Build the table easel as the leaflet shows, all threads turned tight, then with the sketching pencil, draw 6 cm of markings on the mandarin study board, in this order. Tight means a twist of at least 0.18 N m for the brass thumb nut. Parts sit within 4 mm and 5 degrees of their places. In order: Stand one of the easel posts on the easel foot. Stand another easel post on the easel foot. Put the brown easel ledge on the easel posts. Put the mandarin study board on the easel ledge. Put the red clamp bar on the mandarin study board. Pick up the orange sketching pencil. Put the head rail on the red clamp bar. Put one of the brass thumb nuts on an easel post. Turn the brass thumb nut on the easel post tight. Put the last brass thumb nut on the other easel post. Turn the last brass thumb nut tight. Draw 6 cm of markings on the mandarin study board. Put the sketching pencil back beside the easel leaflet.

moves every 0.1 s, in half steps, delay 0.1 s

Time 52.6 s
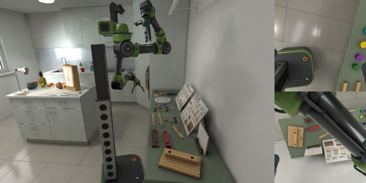C518 R518497541508600503517496598126t500425646i512574647m488574647e552515580 L495647693510599510600490501126t500575645i512426647m488426647e446598605

hold
hold
hold
hold
hold
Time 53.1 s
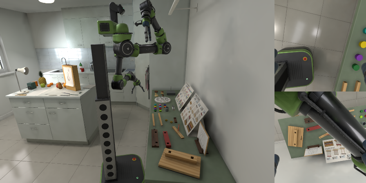C518 R518497541508600503517496598126t500425646i512574647m488574647e552515580 L495647693510599510600490501126t500575645i512426647m488426647e446598605

hold
hold
hold
hold
hold
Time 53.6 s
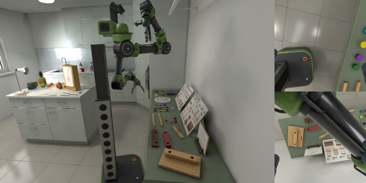C518 R518497541508600503517496598126t500425646i512574647m488574647e552515580 L495647693510599510600490501126t500575645i512426647m488426647e446598605

hold
hold
hold
hold
hold
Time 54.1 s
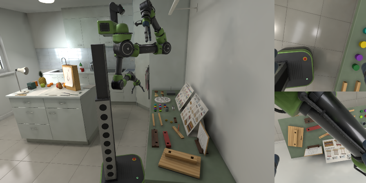C518 R518497541508600503517496598126t500425646i512574647m488574647e552515580 L495647693510599510600490501126t500575645i512426647m488426647e446598605

hold
hold
hold
hold
hold
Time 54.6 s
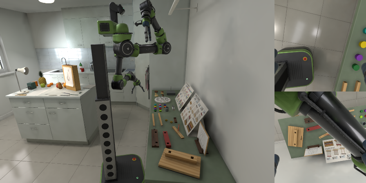C518 R518497541508600503517496598126t500425646i512574647m488574647e552515580 L495647693510599510600490501126t500575645i512426647m488426647e446598605

hold
hold
hold
hold
hold
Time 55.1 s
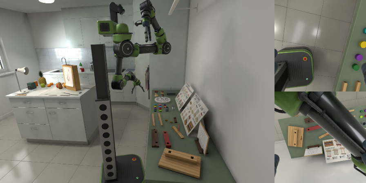C518 R518497541508600503517496598126t500425646i512574647m488574647e552515580 L495647693510599510600490501126t500575645i512426647m488426647e446598605

hold
hold
R496502500498504504500t500502500i500498500m500498500 L500496500502506500500
R496506502495508512500t500511500i500489500m500489500 L506494502502512500500
R494510506493516522500t500512500i500488500m500488500 L512488507506524500500
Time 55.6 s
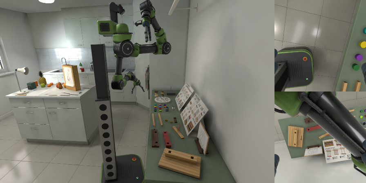C518 R518497541508600503518496598126t500425646i512573647m488573647e552515580 L495647693510599510600490500126t500575645i512426647m488426647e446598605

R493514510488524531500t500511500i500489500m500489500 L519484511508534500500
R495520518484534543500t500510499i500490499m500490499 L525480513512546501500
R495526524481540553500t500511500i500489500m500489500 L531476514514556501500
R496532532477546559500t500511500i500489500m500489500 L535472512518562501500
R498536538474550563500t500512500i500488500m500488500 L536470508520564501500
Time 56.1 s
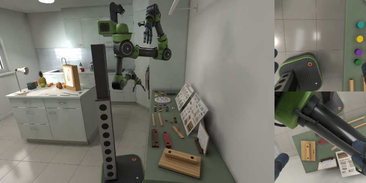C518 R516501545480598493537514592092t500444646i512554647m488554647e552535574 L500644696513598514595492470126t500575645i512426647m488426647e447601613

R500542544474554563500t500511500i500489500m500489500 L536470500524564501500
R501546550474554563500t500511500i500489500m500489500 L534472496526564501500
R503552554474556563500t500511500i500488500m500488500 L535472490528562502500
R505558560474556563500t500512500i500488500m500488500 L535474486530560502500
R506566564475558561500t500512500i500488500m500488500 L535474482532560502500
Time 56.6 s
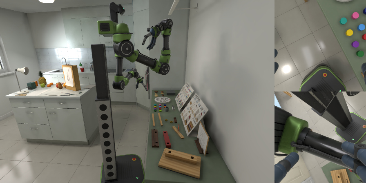C518 R516509554440579491553547571063t500459646i512540647m488540647e546558565 L507638696519595524575502433126t500575645i512426647m488426647e447602618

R508572569477560559500t500512500i500488500m500488500 L535476480536560502500
R510580573477562557500t500504499i500497499m500497499 L537476478536558500500
R512588575477564555500t500514496i500489497m500489497 L537476478536558500500
R514600575477568551500t500503499i500498499m500498499 L537474480536558502500
R518608575479570549500t500514496i500489498m500489498 L539474480536558502500
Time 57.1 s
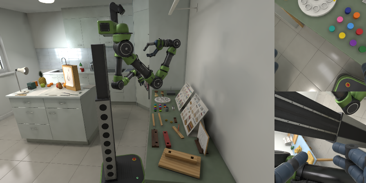C518 R517525571411543516546582533031t500476644i512524645m488524645e525587548 L516633693532587537537525410126t500575645i512426647m488426647e443602620

R522618573477570545500t500498502i500500502m500500502 L541474482536558504500
R524626571478570543500t500506499i500495500m500495500 L541474484536558504500
R526632566476570541500t500494503i500503502m500503502 L541474488536558504500
R529636562476570539500 L541472490536558502500
R529640558476568537500 L541470490536558502500
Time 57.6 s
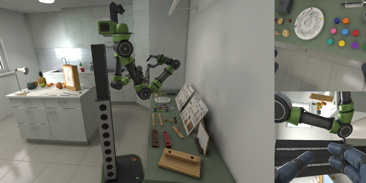C518 R523550587418520554524597500024t500480645i512521646m488521646e499601536 L525627690547578542498549413126t500575645i512426647m488426647e441603624

R527642556476566537500 L541470490536558502500
R525644553474566539500t500499500i500501500m500501500 L539470490538558502500
R523644551474564539500 L539468490538558502500
R519644549472562537500 L537466490538556502500
R513644549472560537500 L535466490538556500500
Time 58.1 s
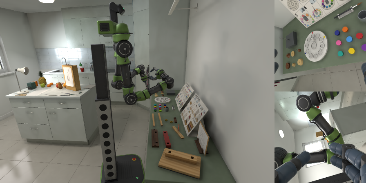C518 R529579599446513583490597478030t500476646i512523647m488523647e473605529 L535621688563567538465569437126t500575645i512426647m488426647e443604628

R507646548470560534500 L535464490538556500500
R501646548470558534500 L535464490538558498500
R495644546468556534500 L535462488538558498500
R494644544466554532500 L535460488538558498500
R494640540462552530500 L535460488538556496500
